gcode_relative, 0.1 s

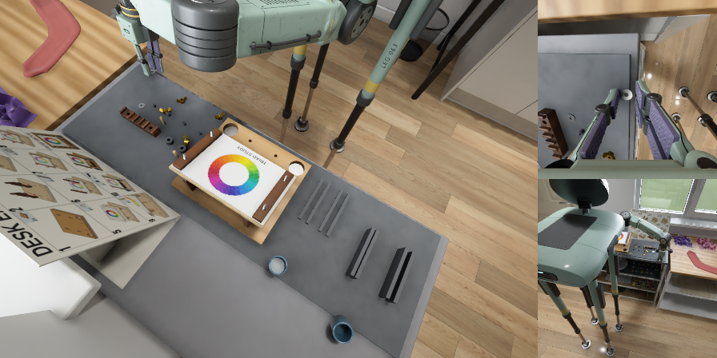R 502 -436 804, 20 1 -98, -98 -3 -20, 24. Base. Camera 804 170 1375, -34 -18 -92, -57 82 5

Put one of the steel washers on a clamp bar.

G91 G1 X0.1 Y-0.6 Z-1.7
